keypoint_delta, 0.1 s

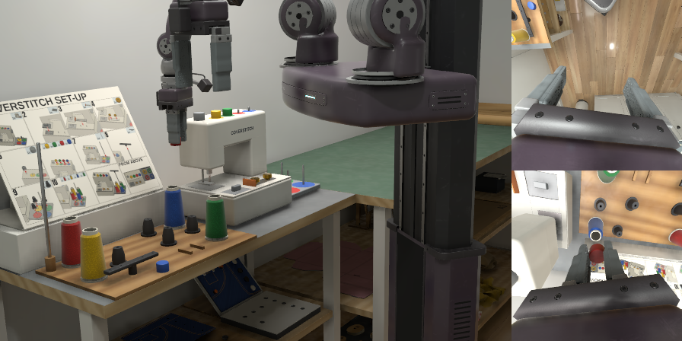R -202 295 1666, -2 100 0, -32 -1 -95, 25. L -88 104 1089, 0 100 0, 63 0 -78, 94. Base. Camera 537, -1 23 97, 100 3 0

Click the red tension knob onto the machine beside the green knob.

R528463528496499478515500525 L500500500500500500500500500 B500500500
